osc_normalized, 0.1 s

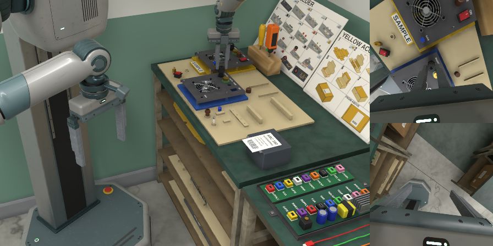R 467 -231 300, 0 0 -100, 0 -100 0, 128. L 210 661 100, 0 0 -100, 72 70 0, 27. Base. Camera 1230 -819 1027, -52 64 -57, 77 64 1

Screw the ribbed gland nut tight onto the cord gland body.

[0.000, 0.000, 0.000, 0.000, 0.000, 0.000, -1.00, 0.001, 0.001, -0.015, 0.000, 0.000, 0.000, 0.63, 0.000, 0.000, 0.000]
